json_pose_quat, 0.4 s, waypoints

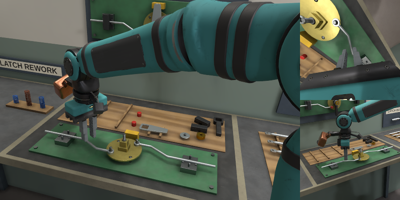R 386 484 50, 0 1 -100, -87 49 0, 18. Camera -164 187 480, 87 18 -45, 23 -97 5
{"arm": {"position": [0.386, 0.484, 0.050], "rotation": [0.004, -0.505, 0.863, 0.003], "gripper": 0.018}}

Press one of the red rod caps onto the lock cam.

{"arm": {"position": [0.521, 0.411, 0.081], "rotation": [0.120, -0.491, 0.860, 0.069], "gripper": 0.033}}
